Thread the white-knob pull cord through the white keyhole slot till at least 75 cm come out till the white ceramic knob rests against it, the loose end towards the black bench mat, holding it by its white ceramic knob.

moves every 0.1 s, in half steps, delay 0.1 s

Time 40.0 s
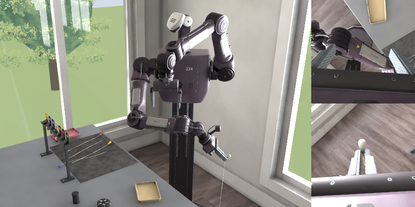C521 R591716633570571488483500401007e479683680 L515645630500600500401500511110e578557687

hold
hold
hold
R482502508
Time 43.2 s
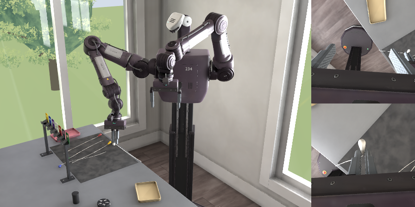C521 R445716676496597476401500517007e417594733 L515645630500600500401500511110e578557687

R405472537505550498500
R406470535503548499500
R407468533502546501500
R407466533502542501500e527468518
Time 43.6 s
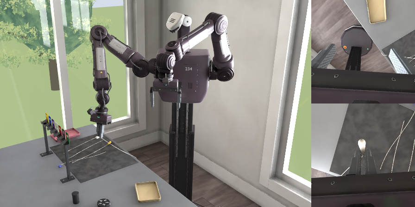C521 R424710684489598482415500552007e426581739 L515645630500600500401500511110e578557687

R407464533500540500500e524474514
R406462529499538502500e518482514
R408462525499534502500e511490511
R412466520500524500500e501504518
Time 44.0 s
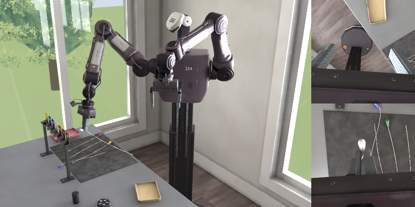C521 R403702690484598486434500575007e432575743 L515645630500600500401500511110e578557687

R416468515500516500500e492516520
R430474506
R442478498
R458486491
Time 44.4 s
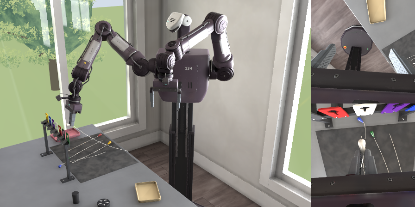C521 R386696693483598488442500582007e431576747 L515645631500600500401500511110e578557686

R472490489
R487494495
hold
hold
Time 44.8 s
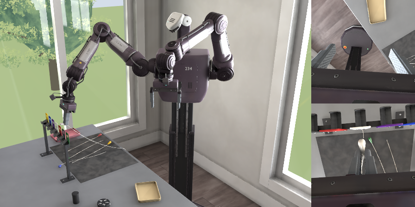C521 R380695691483598488442500582007e430578745 L515645630500600500401500511110e578557686

hold
R502498501
hold
hold
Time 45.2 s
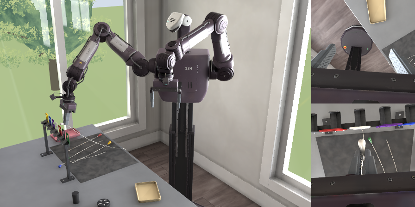C521 R380695691483598488442500582007e430578745 L515645631500600500401500511110e578557687

hold
hold
hold
hold
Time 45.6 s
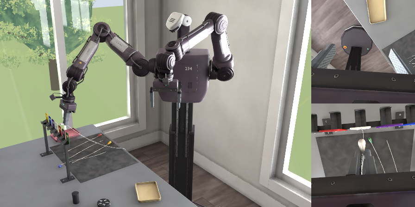C521 R380695691483598488442500582007e429578745 L515645630500600500401500511110e578557686

hold
hold
hold
hold
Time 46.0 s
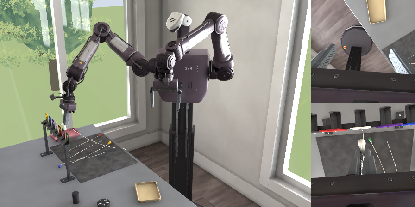C521 R380695691483598488442500582007e429578745 L515645630500600500401500511110e578557687

hold
hold
hold
hold
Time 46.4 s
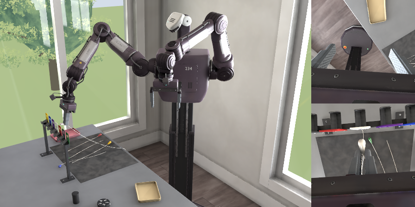C521 R380695691483598488442500582007e429578745 L515645630500600500401500511110e578557686

hold
hold
hold
hold
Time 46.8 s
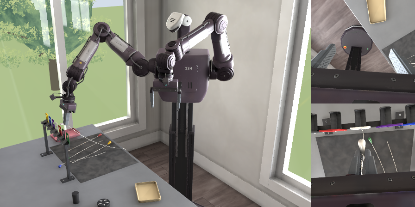C521 R380695691483598488442500582007e429578745 L515645630500600500401500511110e578557687

hold
hold
hold
hold
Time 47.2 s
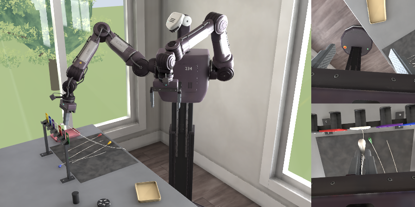C521 R380695691483598488442500582007e429578745 L515645630500600500401500511110e578557687

hold
hold
R517488490
R532478474
R546466461e503500503
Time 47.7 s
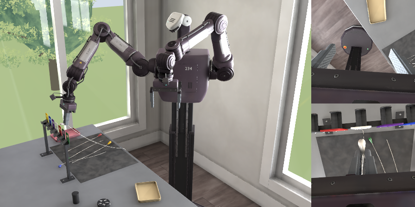C521 R381694690483598488442500582007e430577745 L515645631500600500401500511110e578557686

R557456450499498502500e500506511
R560448443495494507500e497512518
R557444439492488510500e495512517
R555438438491484511500e497508512
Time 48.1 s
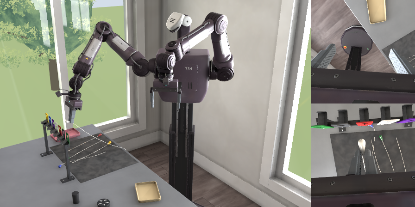C521 R392685679481597486441500580007e431578748 L515645630500600500401500511110e578557687

R551432439488484513500e495514513
R548426442486484514500e497512514
R544420445486482514500e503504510
R540414449485480515500e497514514
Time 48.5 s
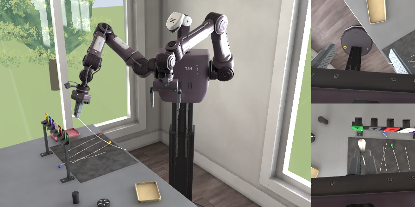C521 R403671665474593475431500573007e431580752 L515645630500600500401500511110e578557687

R536410454483478515500e497514518
R532404459481478514500
R527402466481480514500e503510519
R523398470482478512500e494524521
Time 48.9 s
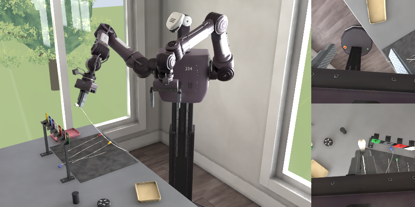C521 R410651654469586459421500561007e432581756 L515645630500600500401500511110e578557687

R519396475480478511500
R515394480480480511500
R513392484480480511500
R511392489481480510500
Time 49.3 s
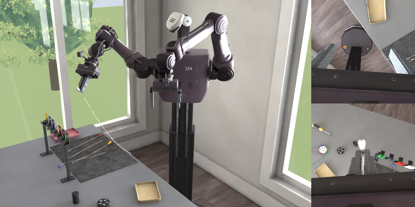C521 R414629648469576443412500547007e433584762 L515645630500600500401500511110e578557687

R507392494482482508500e498514514
R505394498482482508500e490520504
R502398501482484506500
R500406504485488505500
